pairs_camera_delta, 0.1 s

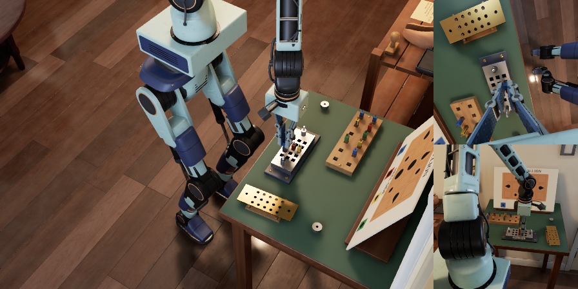R 190 -13 1428, 8 64 77, -84 -38 40, 9. Base. Camera 1163, -6 -64 -76

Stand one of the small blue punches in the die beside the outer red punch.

position x=+0 y=+3 z=+3 grip=-9 | base forward=+0 left=+0 turn_left=+0.0
